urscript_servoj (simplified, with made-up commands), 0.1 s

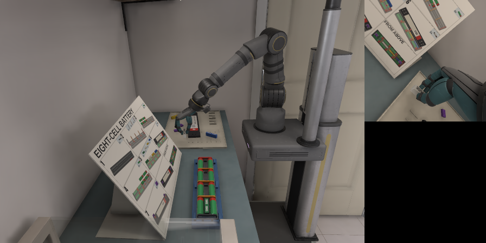R joints -79 12 -58 121 -12 18 34, 464 158 934, 0 0 -100, 100 4 0, 7, tips 13 29 104, 18 48 106, 3 50 105. Torso joints 512. Base. Camera 373 1068 1389, 10 -91 -41, -100 -8 -6
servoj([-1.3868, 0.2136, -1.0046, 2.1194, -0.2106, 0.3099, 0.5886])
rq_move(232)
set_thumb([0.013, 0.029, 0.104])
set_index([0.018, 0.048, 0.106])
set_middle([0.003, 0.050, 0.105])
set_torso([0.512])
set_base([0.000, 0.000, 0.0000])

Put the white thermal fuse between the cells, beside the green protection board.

servoj([-1.7879, 0.1669, -1.2627, 2.1518, -0.4215, 0.4011, 0.8886])
rq_move(255)
set_thumb([0.014, 0.039, 0.101])
set_index([0.017, 0.041, 0.103])
set_middle([0.003, 0.046, 0.104])
